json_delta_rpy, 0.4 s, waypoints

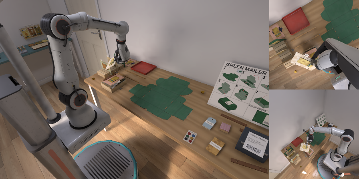R 529 170 238, -21 75 -62, 35 -54 -77, 0, tips 21 60 175, 23 76 178, 9 64 89, -15 61 79, -31 60 72. Base. Camera -144 -701 749, 55 58 -60, 66 -74 -10

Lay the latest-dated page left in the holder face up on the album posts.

{"arm": {"position": {"x": -37.1, "y": -41.7, "z": -41.7}, "rotation": {"roll": 7.0, "pitch": 9.3, "yaw": -11.2}, "thumb": {"thumb_x": 4.8, "thumb_y": 26.3, "thumb_z": -11.8}, "index": {"index_x": 5.7, "index_y": -30.3, "index_z": -14.4}, "middle": {"middle_x": 0.0, "middle_y": 0.0, "middle_z": -0.1}, "ring": {"ring_x": 0.0, "ring_y": -0.2, "ring_z": 0.0}, "little": {"little_x": 0.9, "little_y": -0.4, "little_z": 0.4}}}
